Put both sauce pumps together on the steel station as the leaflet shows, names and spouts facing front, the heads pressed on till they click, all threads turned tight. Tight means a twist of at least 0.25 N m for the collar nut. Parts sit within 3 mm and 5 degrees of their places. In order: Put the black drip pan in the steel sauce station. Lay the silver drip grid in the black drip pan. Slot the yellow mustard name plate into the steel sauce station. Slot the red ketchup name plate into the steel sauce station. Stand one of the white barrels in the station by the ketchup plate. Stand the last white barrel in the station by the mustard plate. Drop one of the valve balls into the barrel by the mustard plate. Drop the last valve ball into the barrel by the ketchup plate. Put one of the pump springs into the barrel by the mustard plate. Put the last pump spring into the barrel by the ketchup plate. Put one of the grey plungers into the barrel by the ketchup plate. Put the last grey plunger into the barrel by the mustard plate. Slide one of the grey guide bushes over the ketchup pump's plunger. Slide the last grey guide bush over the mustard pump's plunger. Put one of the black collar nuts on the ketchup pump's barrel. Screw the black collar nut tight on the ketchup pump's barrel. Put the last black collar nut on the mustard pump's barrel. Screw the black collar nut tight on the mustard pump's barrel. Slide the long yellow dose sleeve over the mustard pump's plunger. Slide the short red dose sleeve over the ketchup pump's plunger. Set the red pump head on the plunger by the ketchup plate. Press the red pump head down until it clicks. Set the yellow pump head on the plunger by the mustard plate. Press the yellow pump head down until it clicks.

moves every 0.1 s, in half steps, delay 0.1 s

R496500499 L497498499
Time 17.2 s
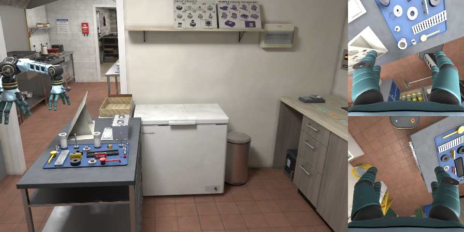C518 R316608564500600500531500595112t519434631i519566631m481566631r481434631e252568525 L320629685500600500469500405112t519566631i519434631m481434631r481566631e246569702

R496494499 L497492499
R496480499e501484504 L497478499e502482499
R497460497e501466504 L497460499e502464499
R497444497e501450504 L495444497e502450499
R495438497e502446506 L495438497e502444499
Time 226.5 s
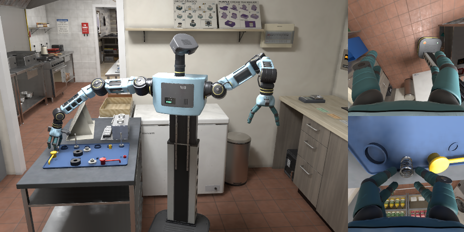C518 R308694675475597501496500400036t519474631i519526631m481526631r481474631e383601696 L609615577500600500403500523112t519566631i519434631m481434631r481566631e621556652

Rt500510500i500489500m500490500r500511500
Rt500503500i500494499m500494499r500506499
Rt500503500i500496500m500496500r500504500
Ri500499500m500497500r500502500
Rt500506499i500492498m500494498r500507498
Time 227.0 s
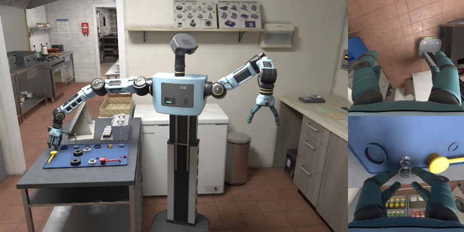C518 R308694675475597501496500400026t519478631i519521631m481520631r481480631e383601696 L609615577500600500403500523112t519566631i519434631m481434631r481566631e621556652

Rt500510498i500486496m500488496r500513496
Rt500512496i500483493m500485494r500515494
hold
Rt500511496i500482493m500492497r500508497
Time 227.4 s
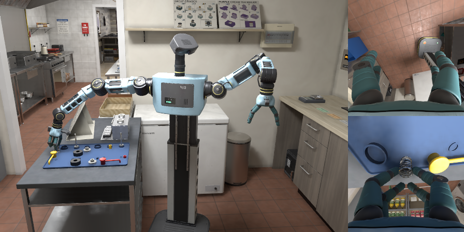C518 R308694675475597501496500400022t519481631i519519631m481508627r481492627e383601696 L609615577500600500403500523112t519566631i519434631m481434631r481566631e621556652

Rm500496499r500504499
Ri500482494
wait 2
R501464504
R502430508
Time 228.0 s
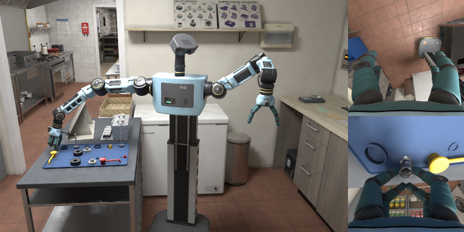C518 R308694675475597501496500400022t519481630i519519631m481507627r481494627e383601696 L609615577500600500403500523112t519566631i519434631m481434631r481566631e621556652

R505394517498502501500
R510378530
R513368540498504501500
R515366546500504500500
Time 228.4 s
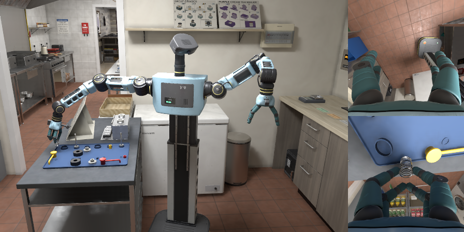C518 R308681677475597501496500400022t519481630i519519631m481507627r481494627e385594705 L609615577500600500403500523112t519566631i519434631m481434631r481566631e621556653

R517366547500504500500e534454567
R517366547500504500500
R519366546499504498500
R520366548499504498500
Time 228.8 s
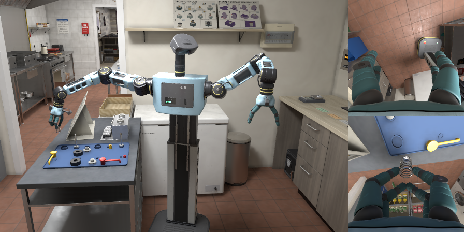C518 R310659684474597501494500400022t519481630i519519631m481507627r481494627e391585716 L609615577500600500403500523112t519566631i519434631m481434631r481566631e621556652

R520366548499504498500
R521366546502504499500
R520370544500504500500
R519382540500504500500
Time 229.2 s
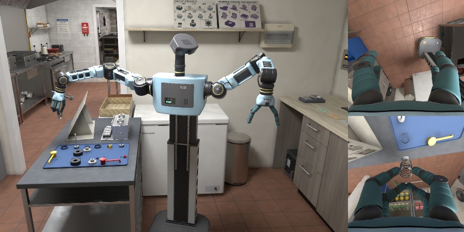C518 R313638692475597502491499400022t519481630i519519631m481507627r481494627e396579723 L609615577500600500403500523112t519566631i519434631m481434631r481566631e621556652

R515416527
R509454516
hold
hold
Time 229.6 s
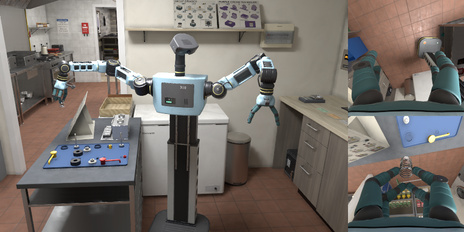C518 R316622697474597502490499401022t519481630i519519631m481507627r481494627e400575725 L609615577500600500403500523112t519566631i519434631m481434631r481566631e621556652

hold
hold
B501501497
B504504489
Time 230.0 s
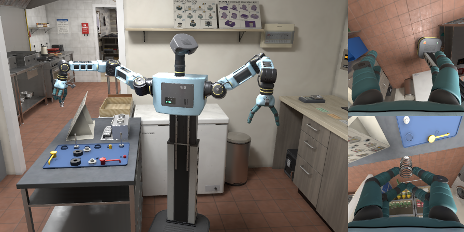C518 R316622697475597502490499401022t519481630i519519631m481507627r481494627e400575725 L609615577500600500403500523112t519566631i519434631m481434631r481566631e621556652

B509508478
B515513465
B520517454
B524520444
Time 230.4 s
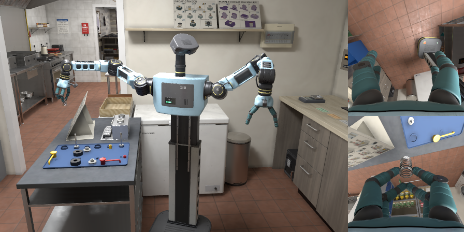C518 R318622705475597503484499401022t519481630i519519631m481507627r481494627e404575728 L604614569500600500404500528112t519566631i519434631m481434631r481566631e621556642

B527523436
B531526428
B533527423
B534527420
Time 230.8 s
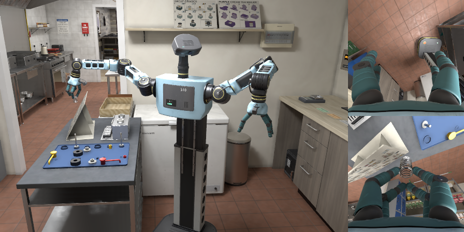C518 R331622726476597508466499406022t519481630i519519631m481507627r481494627e419575733 L588615540500600500411500545112t519566631i519434631m481434631r481566631e617556610

B535528419
B535528420
B533527423
B531525427
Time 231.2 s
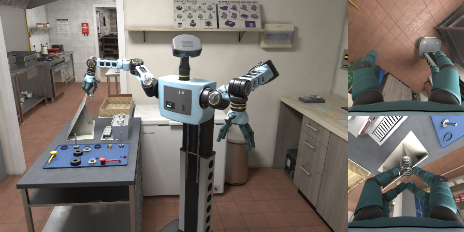C518 R352622750478597513445499416022t519481630i519519631m481507627r481494627e440575737 L558615509500600500424500565112t519566631i519434631m481434631r481566631e603556571

B528524433
B525521442
B520517452
B516513463
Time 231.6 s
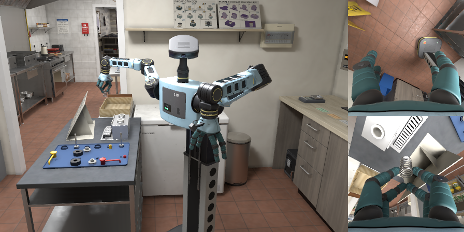C518 R374622765481597517430499429022t519481630i519519631m481507627r481494627e457575736 L529615489500600500438500578112t519566631i519434631m481434631r481566631e585556541

R502502506499500498500 B511510474
B506505486
hold
hold
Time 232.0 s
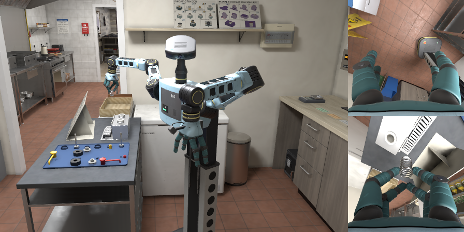C518 R383622771484597519424500435022t519481630i519519631m481507627r481494627e464575734 L515615482500600500445500583112t519566631i519434631m481434631r481566631e575556530

hold
hold
hold
R503502497
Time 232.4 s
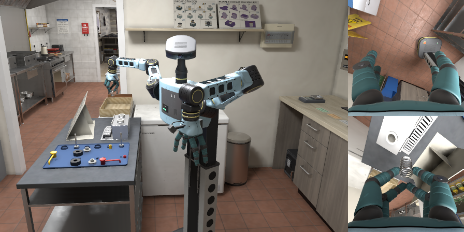C518 R384622772484597519424500435022t519481630i519519631m481507627r481494627e464575734 L515615483500600500445500583112t519566631i519434631m481434631r481566631e575556530

R514528506500502500500
R530560516499504498500
R545590523499506496500
R555608527497508497500
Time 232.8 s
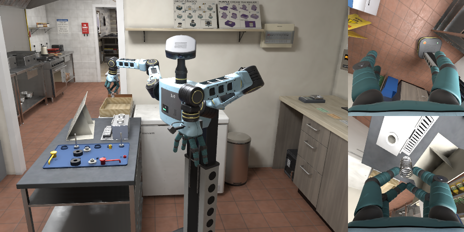C518 R385626772484597519424500435022t519481630i519519631m481507627r481494627e465576735 L515615483500600500445500583112t519566631i519434631m481434631r481566631e575556530

R559618527497508497500
R559620525497508497500
R547610521
R534594514499504498500
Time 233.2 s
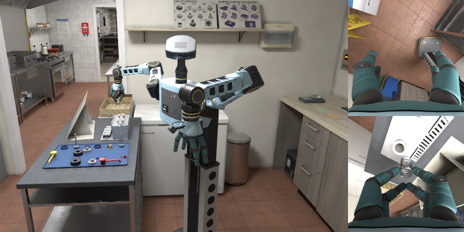C518 R394644777487597518421501439022t519481630i519519631m481507627r481494627e470580736 L515615483500600500445500583112t519566631i519434631m481434631r481566631e575556530

R519562507t500510497i500481492
hold
hold
hold
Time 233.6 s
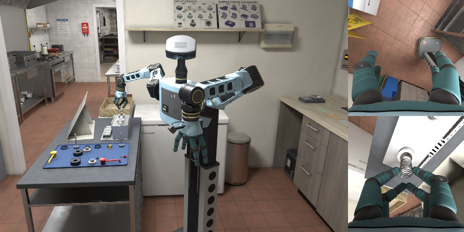C518 R398657779488598518420501440022t519481631i519519631m481507627r481494627e471583737 L515615483500600500444500583112t519566631i519434631m481434631r481566631e575556530

hold
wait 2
R502506499
R503514497501500497500
R503518495
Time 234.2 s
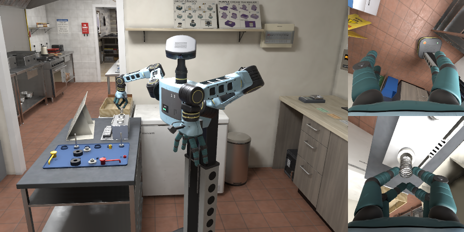C518 R398657778488598518420501440022t519481631i519519631m481507627r481494627e471583737 L515615483500600500445500583112t519566631i519434631m481434631r481566631e575556530

R501518497
R501516497
R502516499
R502524499
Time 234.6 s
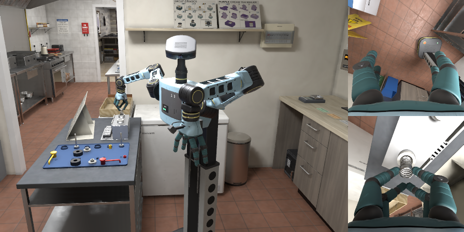C518 R398660778489598519420502440022t519481631i519519631m481507627r481494627e470583737 L515615483500600500445500583112t519566631i519434631m481434631r481566631e575556530

R502530499
R502534499
R500530500
R500520500
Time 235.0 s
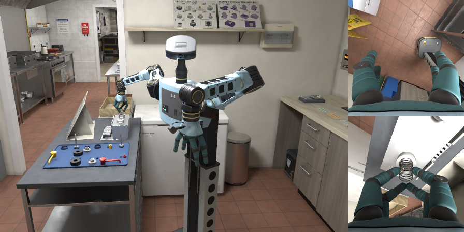C518 R398664778489598519420502440022t518481631i519519631m481507627r481494627e469585737 L515615483500600500444500583112t519566631i519434631m481434631r481566631e575556530

R502512499
Rt500508498i500488496m500497499r500503499
Rt500509498i500487496m500496499r500504499
Rt500508498i500489496m500498499r500503499
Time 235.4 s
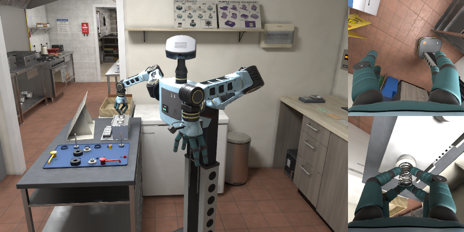C518 R398667778489598519420502440015t519484630i519515629m481506627r481494627e469585737 L515615483500600500445500583112t519566631i519434631m481434631r481566631e575556530

Rt500506498i500490497m500500501r500501500
Rm500499500
Ri500489496m500498499r500502499
Rt500507497i500487495m500497498r500504498
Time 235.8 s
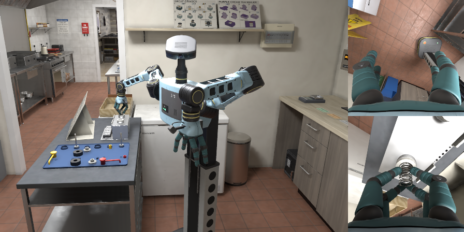C518 R398667778489598519420502440015t519484630i519515630m481507628r481493628e469585737 L515615483500600500445500583112t519566631i519434631m481434631r481566631e575556530

Rm500496498
Rt500504499i500493498m500498499r500502499
Rt500500501i500501500m500500501r500499500
Rt500497500i500502500m500503500r500497500
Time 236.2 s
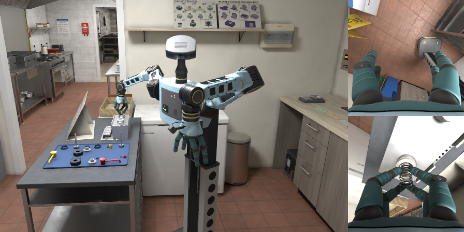C518 R398667778489598519420502440015t519484630i519515630m481507627r481493628e469585737 L515615483500600500445500583112t519566631i519434631m481434631r481566631e575556530

Rt500496500i500504500m500505501r500495501
Rt500490500i500509500m500513502r500487502
Rt500491500i500511500m500514502r500486502
Rt500495500i500506500m500513502r500488502
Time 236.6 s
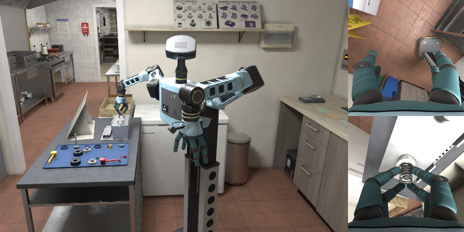C518 R398667778489598519420502440024t519479631i519520630m481512629r481488628e469585737 L515615483500600500445500583112t519566631i519434631m481434631r481566631e575556530

Rr500492501
Rm500505501r500495501
Ri500500501m500503501
hold
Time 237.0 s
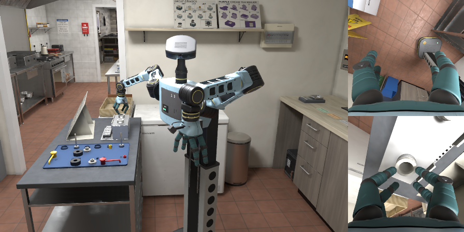C518 R398667778489598519420502440036t519474631i519526630m481524631r481475630e469585737 L515615483500600500445500583112t519566631i519434631m481434631r481566631e575556530

hold
R492470488500506500500t500504500i500495500m500495500r500504500
R481444473500512500500
R459434444497524499500t500504501i500494500
R442444418495534497500t499500500i500498499r500501500
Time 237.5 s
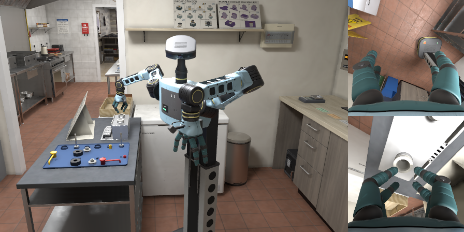C518 R397662776490598519418502443029t519477631i519523631m481522631r481478631e469584737 L515615483500600500445500583112t519566631i519434631m481434631r481566631e575556530

R428456399492542496500t500504499i500493498m500493498r500506499
R422462393491546497500t500502500i500499500m500499500r500502500
R419464392491548497500t500504499i500495499m500495499r500505499
R419464392491548499500t500507498i500490497m500490497r500509497
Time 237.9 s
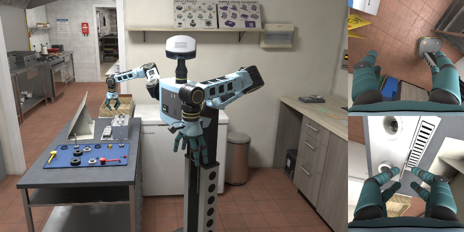C518 R385654760496598517407502464022t519480631i519518630m481518630r481481630e462581736 L515615483500600500445500583112t519566631i519434631m481434631r481566631e575556530

R421464391491548499500t500500501i500502501m500502501r500499501
R423464390490548501500m500505501
R423464390490548501500
R423466392490548501500t500498500r500497501
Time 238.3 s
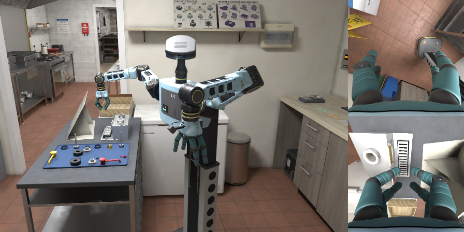C518 R372648742500599513401502490020t519481631i519518631m481517630r481482631e449584733 L515615483500600500445500583112t519566631i519434631m481434631r481566631e575556530

R422470393490548501500
R424482394492546502500
R428516399493544504500
R435554408493540504500
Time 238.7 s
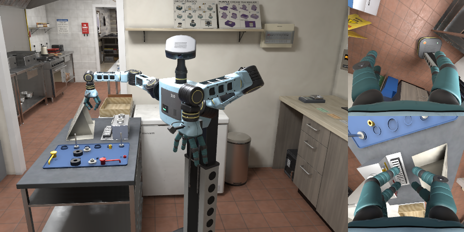C518 R359644725503600507401502517024t519480631i519520631m481520631r481481631e436592727 L515615483500600500445500583112t519566631i519434631m481434631r481566631e575556530

R439580415493538504500
R440592416493536504500
R440594416496536506500
R442594418496536506500
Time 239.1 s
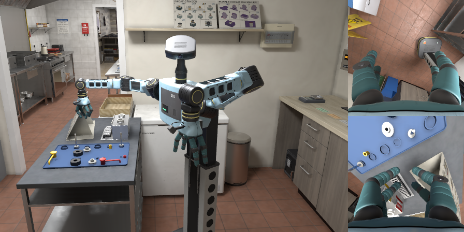C518 R349656711503600503407502538024t519480631i519520631m481520631r481480631e425601718 L515615483500600500445500583112t519566631i519434631m481434631r481566631e575556530

R450586428497532505500
R461576443497524505500
R476550466499514504500
R489526485
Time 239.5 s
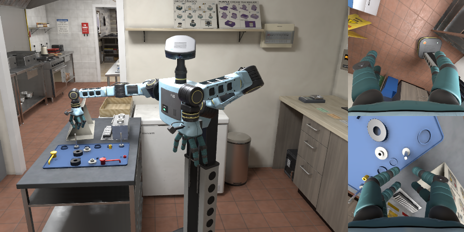C518 R340670699502600500415501553024t519480631i519520631m481520631r481480631e416609706 L515615483500600500445500583112t519566631i519434631m481434631r481566631e575556530

hold
hold
hold
hold
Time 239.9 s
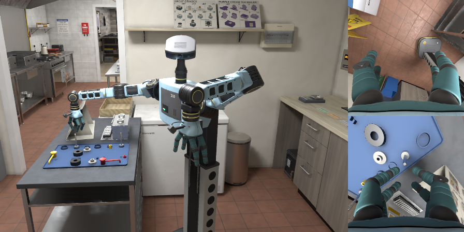C518 R339672698501600501416500555024t519480631i519520631m481520631r481480631e415610704 L515615483500600500445500583112t519566631i519434631m481434631r481566631e576556530

R502500499
hold
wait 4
R503498501
hold
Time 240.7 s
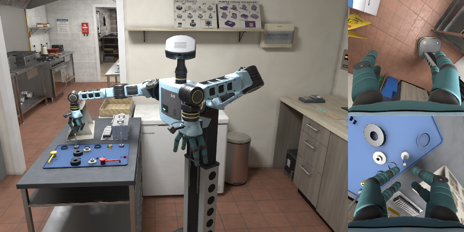C518 R339673698500600501416500554024t519480631i519520631m481520631r481480631e415610704 L515615483500600500445500583112t519566631i519434631m481434631r481566631e576556530

hold
R503516497498502501500
R506534492
R506544492
R504544494
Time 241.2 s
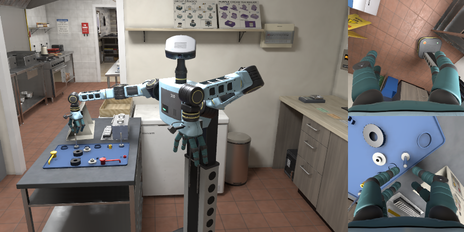C518 R340676697500600500417500555024t519480631i519520631m481520631r481480631e415611703 L515615483500600500445500583112t519566631i519434631m481434631r481566631e575556530

R504536499
R502526499499500503500
R503516501
hold
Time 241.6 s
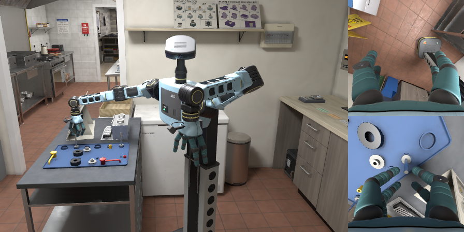C518 R340682697500600500417500555024t519480631i519520631m481520631r481480631e415614702 L515615483500600500445500583112t519566631i519434631m481434631r481566631e575556530

hold
hold
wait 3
Rt500504500i500494500m500496500r500505500
hold
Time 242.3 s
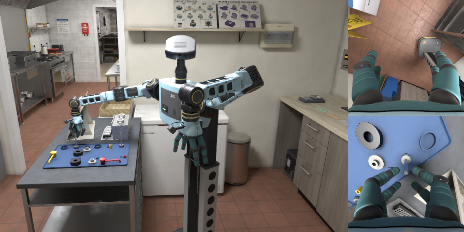C518 R340682697500600499417500555024t519480631i519520631m481520631r481480631e415614702 L515615483500600500445500583112t519566631i519434631m481434631r481566631e575556530

Rt500504500m500496500r500505500
Rt500504500i500494500m500496500r500505500
Rt500504500i500494500m500496500r500505500
Rt500504500i500494500m500496500r500505500
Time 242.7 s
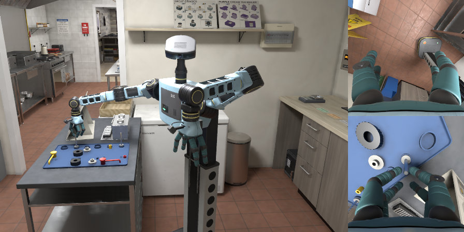C518 R340682697500600499417500555012t519485631i519513631m481515631r481486631e415614702 L515615483500600500445500583112t519566631i519434631m481434631r481566631e575556530

Rt500504500i500494500m500496500r500505500
Rt500499500i500499499m500496500r500505500
Rt500499500i500500499m500496500r500505500
Rm500496500r500505500
